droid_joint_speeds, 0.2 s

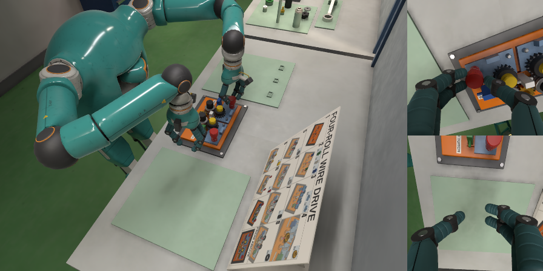R joints 106 73 -63 106 103 -99 52, 476 -218 143, 0 0 -100, 99 13 0, 32, tips 0 -25 145, 12 24 146, -12 24 146. L joints 104 50 -66 97 -88 96 -44, 503 89 69, 0 0 -100, -40 -92 0, 26, tips 0 23 145, 12 -21 147, -12 -20 146. Torso joints 422. Base. Camera 768 -661 786, -31 57 -76, 91 41 -6

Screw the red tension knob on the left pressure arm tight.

[0.00, 0.00, 0.00, 0.00, 0.00, 0.00, 0.00, 0.75, 0.000, 0.000, 0.000, 0.000, 0.000, 0.000, 0.000, 0.000, 0.000, 0.21, 0.03, 0.12, -0.07, 0.20, 0.21, -0.01, 0.76, 0.000, 0.000, 0.000, 0.000, -0.005, 0.000, 0.000, 0.000, 0.000, 0.000, 0.000, 0.000, 0.00]
